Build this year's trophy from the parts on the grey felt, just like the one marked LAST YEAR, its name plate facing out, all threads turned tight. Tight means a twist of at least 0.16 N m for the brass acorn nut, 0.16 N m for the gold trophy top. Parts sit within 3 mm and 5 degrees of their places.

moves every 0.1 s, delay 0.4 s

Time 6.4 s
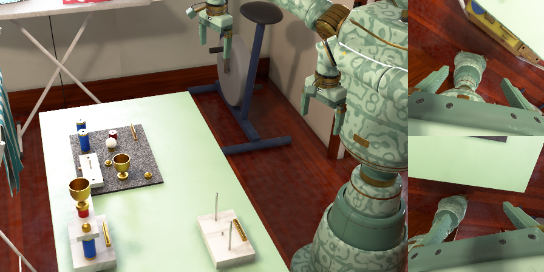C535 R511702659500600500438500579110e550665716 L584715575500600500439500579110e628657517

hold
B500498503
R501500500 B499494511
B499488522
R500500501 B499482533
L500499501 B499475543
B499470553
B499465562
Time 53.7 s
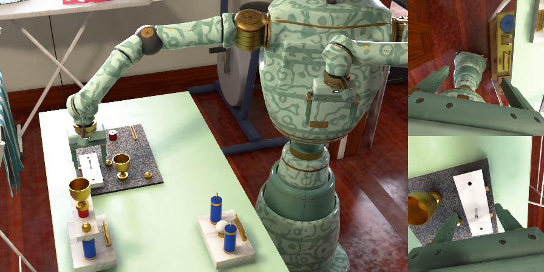C535 R414771597500600500404500471077e459685643 L590715576500600500400500506110e662657570

hold
hold
hold
hold
hold
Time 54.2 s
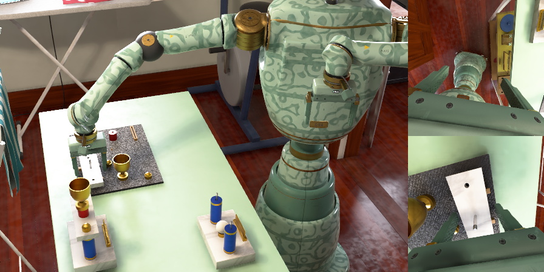C535 R413777597500600500404500472077e460688640 L590715576500600500400500506110e662657570

hold
R500499500500500500460
R500499500500500500460
R500499500500500500460
R500499501500500500490
R500490501500500500490
R500475501500500500490
R508460495
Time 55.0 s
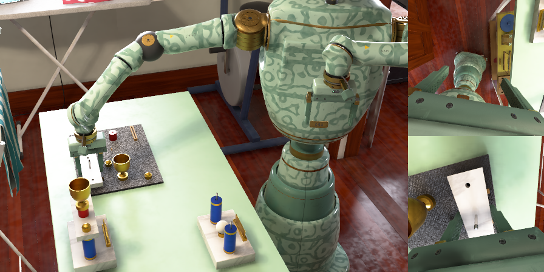C535 R413777597500600500404500471056e460688640 L590715576500600500400500506110e662657570

R523451486
R536452476
R545461469
R551471464
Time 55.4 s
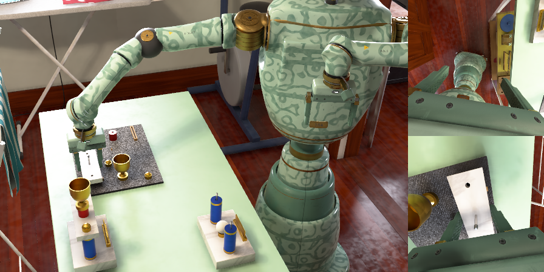C535 R413771597500600500404500472056e460686642 L590715576500600500400500506110e662657570

R554476463
R555479462
R556481462
R557483461500499499500
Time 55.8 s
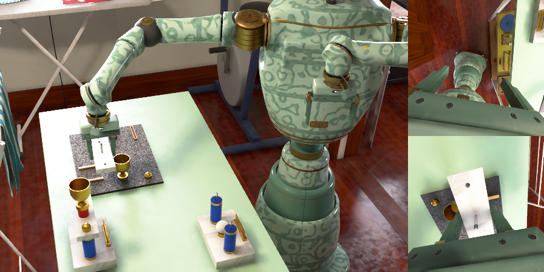C535 R426755589499600500404499472056e459681649 L590715576500600500400500506110e662657571

R557486461e505498465
R557487461e508497462
R556487462
R557490463
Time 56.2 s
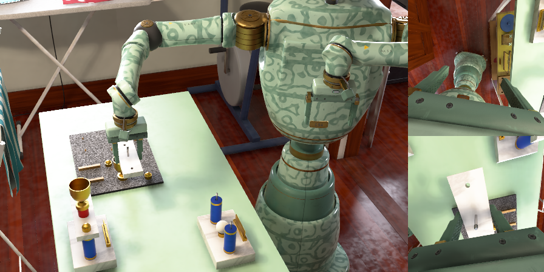C535 R450746571499600500404499472056e459681643 L590715576500600500400500506110e662657570

R556491462
R557493462
R557495462
R556499462500500500500
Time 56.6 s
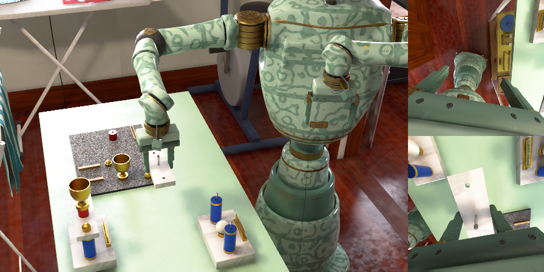C535 R473741555499600500404499471056e463681628 L590715576500600500400500506110e662657570

R555503463
R547508468
R534513477
R519513488
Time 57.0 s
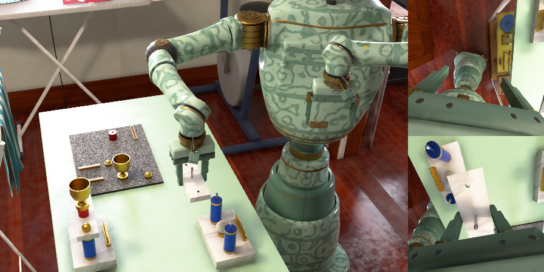C535 R497740539500600500404500471056e472680608 L590715576500600500400500506110e662657570

R507507496
hold
hold
R500498501
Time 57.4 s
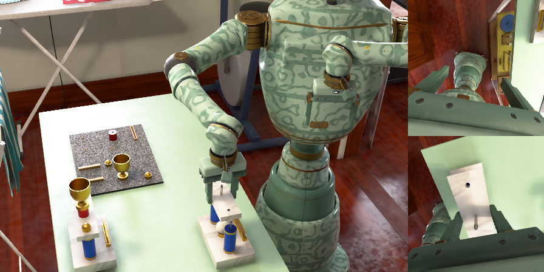C535 R514744527500600501404500471056e486682593 L590715575500600500400500506110e662657570

hold
hold
hold
R500498502
hold
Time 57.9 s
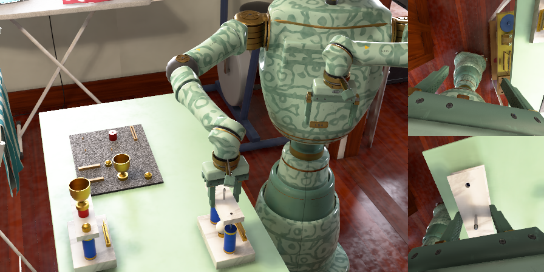C535 R515746526500600500404500471056e487684591 L590715576500600500400500506110e662657570

R500498501
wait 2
R500502500
R501506500
R501508500
R500506500
R500504501
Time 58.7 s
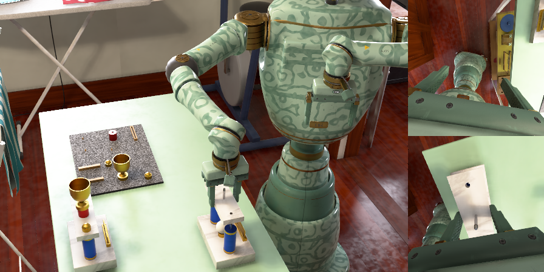C535 R515745526500600500404500471056e487684592 L590715576500600500400500506110e662657570

R501503501
hold
hold
R500498501
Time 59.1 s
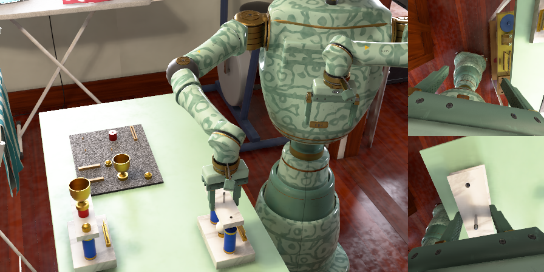C535 R515749526500600500404500471056e488685591 L590715576500600500400500506110e662657570

hold
R500499501
R500504500
R500509500
R500510501
R501508501500500500517
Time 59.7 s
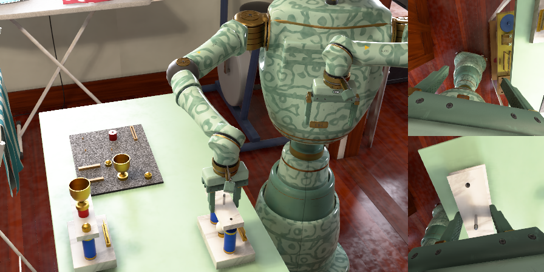C535 R515750526500600500404500471056e488686591 L590715576500600500400500506110e662657570

R501504501
hold
hold
hold
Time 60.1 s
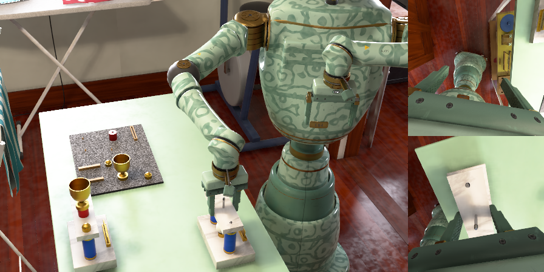C535 R515754526500600500404500471056e488688591 L590715576500600500400500506110e662657570

hold
R497484504500493500500
R492468511500485500494
R479464525500477500500
R466472540500472500496
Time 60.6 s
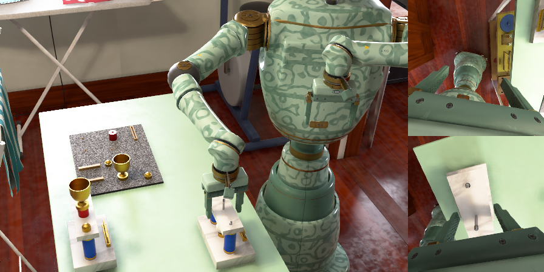C535 R515755526500600500404500471073e488688591 L590715576500600500400500506110e662657570

R458487550500470499500
R456500554501469499497e462499556
R456511554501469500500e469501555
R456517553501469500496e474501557
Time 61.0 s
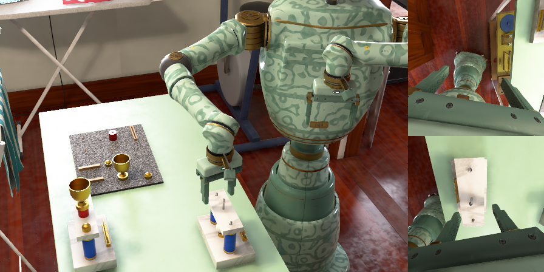C535 R509744533499600500414499449063e482684596 L590715576500600500400500506110e662657570

R457522553501469500500
R457524552500469500496
R458526551500470500500
R459529550500470500496
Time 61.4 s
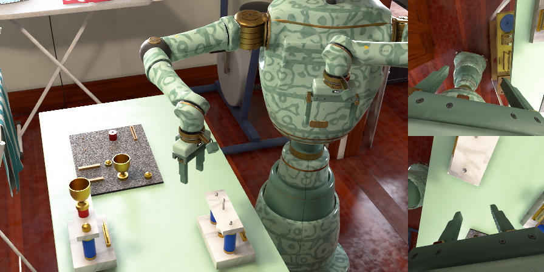C535 R492744554500600499444499417056e467683618 L590715576500600500400500506110e662657570

R461532548500469500500
R463534545500470500500
R471531535500476501500
R481525523500482501500
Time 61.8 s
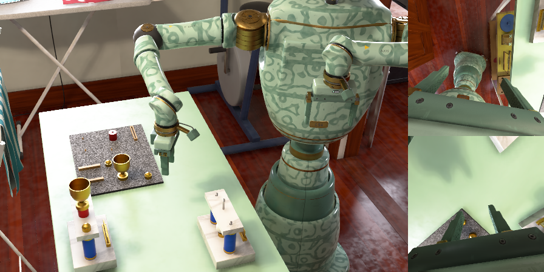C535 R474755576500600499485499401048e460683641 L590715576500600500400500506110e662657570

R491514511500490500500
hold
hold
hold
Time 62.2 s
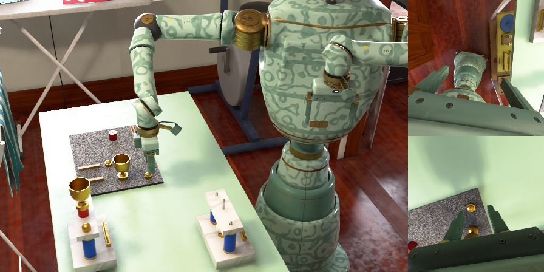C535 R460768592500600500523500403048e459680655 L590715576500600500400500506110e662657570

hold
hold
R501500499
hold
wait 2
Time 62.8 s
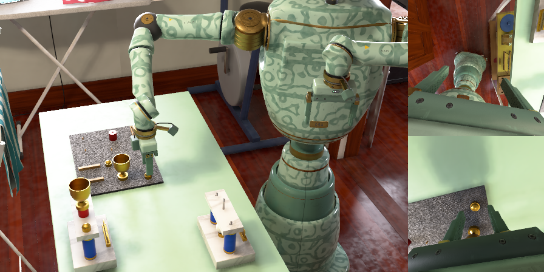C535 R459771594500600500528500404048e459680656 L590715576500600500400500506110e662657570

R500510502
R500519503
R500522503
R500518501500500501500
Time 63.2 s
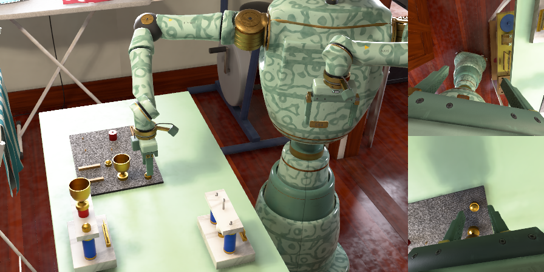C535 R459771593500600500528500404048e459680655 L590715576500600500400500506110e662657570

R500511501
hold
hold
hold
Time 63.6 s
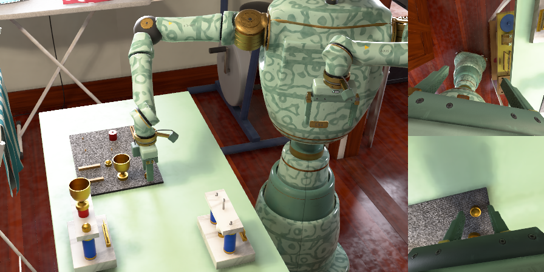C535 R459777594500600500528500404048e459682653 L590715576500600500400500506110e662657570

R501499500500500500460
R501499500500500500460
R500499500500500500461
hold
R500498500
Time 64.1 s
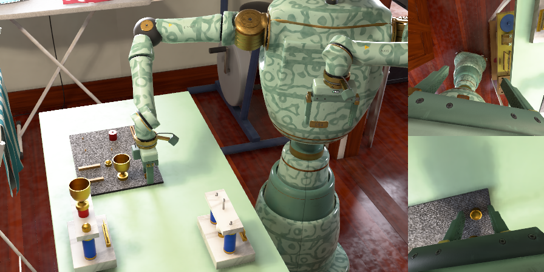C535 R459780594500600500529500404048e459682652 L590715576500600500400500506110e662657570

R501486500
R501471499500499500500
R508457491500490500500
R516451480500479499500
R524454468500472499500
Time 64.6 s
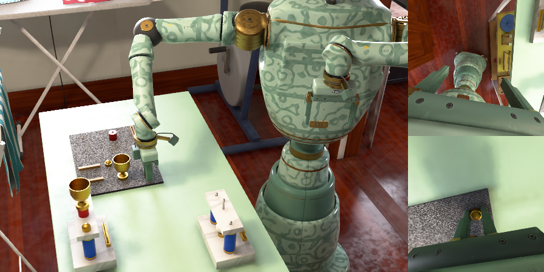C535 R459780594500600500529500404022e459682652 L590715576500600500400500506110e662657570

R531461459501470499500
R535468454501469500500
R536472452500469500500
R537476452499470500500e508506451
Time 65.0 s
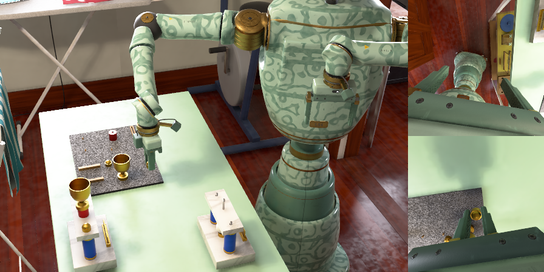C535 R462764590499600499542500409022e459679655 L590715576500600500400500506110e662657570

R537478451499471500500e512502448
R537480450500471500500
R538483450500470500500
R539484450499470500500
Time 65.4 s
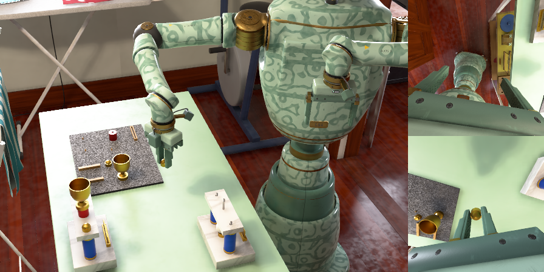C535 R475750572500600500577500436022e460683641 L590715576500600500400500506110e662657570

R539486450499470500500
R539489450499471500500
R539492449499471500500
R538496449498471500500
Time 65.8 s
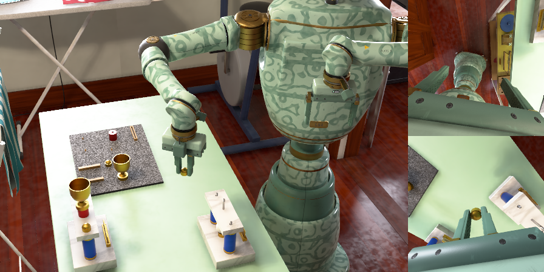C535 R489743554500600501595500468022e467684618 L590715576500600500400500506110e662657570

R537501451498471500500
R529509462498476500500
R519515475499483501500
R508512488499491501500
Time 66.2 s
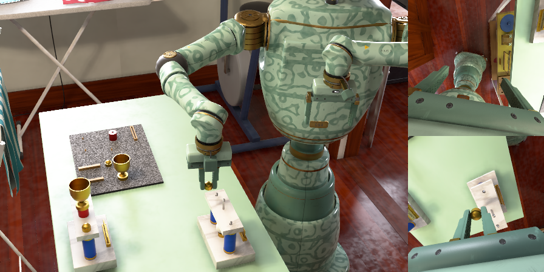C535 R506737530500600501599500516022e482685596 L590715576500600500400500506110e662657570

hold
hold
hold
hold
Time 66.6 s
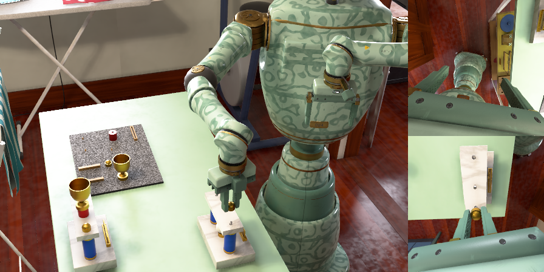C535 R519740513500600501587500549022e501688583 L590715575500600500400500506110e662657570

hold
R499500501
hold
R499500501
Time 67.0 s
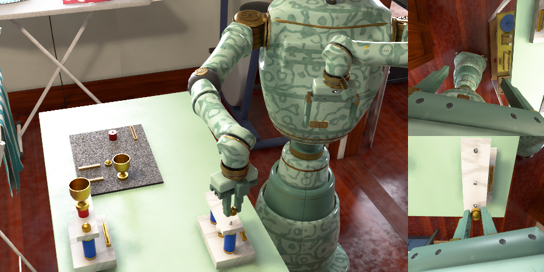C535 R519742512499600500586500551022e503689582 L590715576500600500400500506110e662657570

hold
hold
hold
R500505500
R501511500
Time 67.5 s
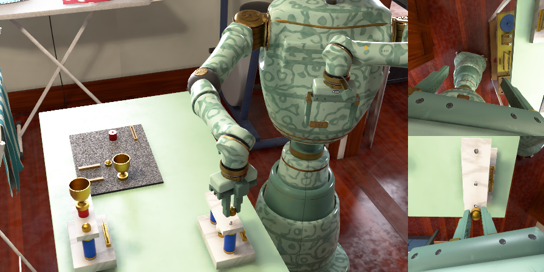C535 R519742513499600500586500551022e502689582 L590715576500600500400500506110e662657570

R501513499
R500511499
R500509500
R500507500
R500505500
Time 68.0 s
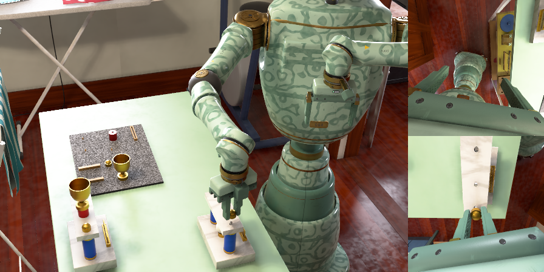C535 R519744512499600500586500551022e503690582 L590715576500600500400500506110e662657570

R500505501
hold
hold
hold
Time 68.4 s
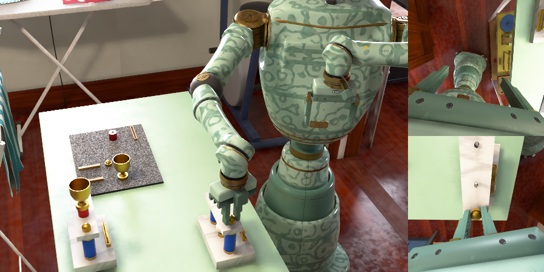C535 R519749512499600500586500551022e504692582 L590715576500600500400500506110e662657570

R500499500500524499500e498494501
R500499500500549499500
R500498500500561500500
R500498500500563501500
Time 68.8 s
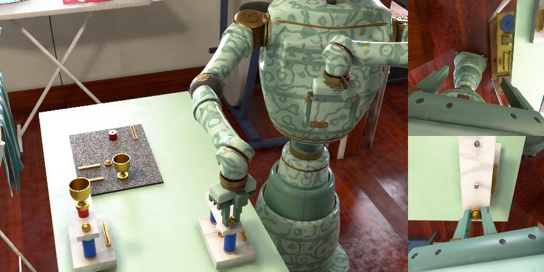C535 R519750512499600500586501551022e504693582 L590715576500600500400500506110e662657570

R499498500500563501500
R499498501500563500500
R499498501500562500500e498491500
R499498501500562501500
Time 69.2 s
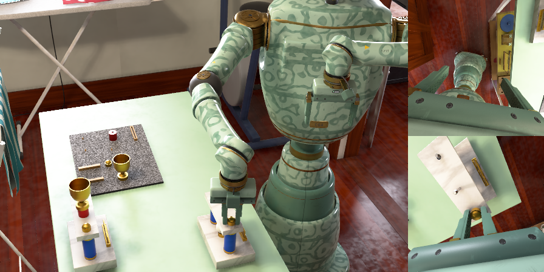C535 R519750512500600500599500487022e503691582 L590715576500600500400500506110e662657570

R499498501500562501500
R499498501500563500500
R499498501500562500500
R499497501501562500500e501491499
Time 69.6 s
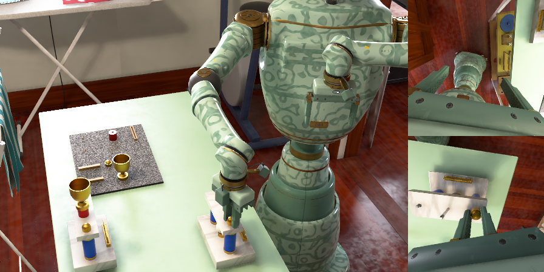C535 R519750512500600500551500414021e503689582 L590715576500600500400500506110e662657571

R499497501501563500500
R499497501500563500500
R499497501500562500500
R499497501500562500500e502489498
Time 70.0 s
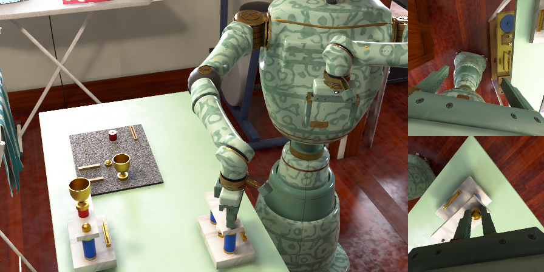C535 R519750512500600499465500406021e503687582 L590715575500600500400500506110e662657570

R499497501500562500500
R499497501500563500500
R499496501500563500500
R500496501500562499500
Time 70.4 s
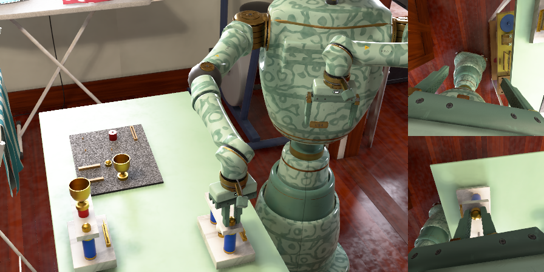C535 R519750512500600499405500469021e503684581 L590715575500600500400500506110e662657570

R500496500500562499500
R500496500500562500500e505490498
R500496500499563500500e504488497
R499496499499560500500e503489499
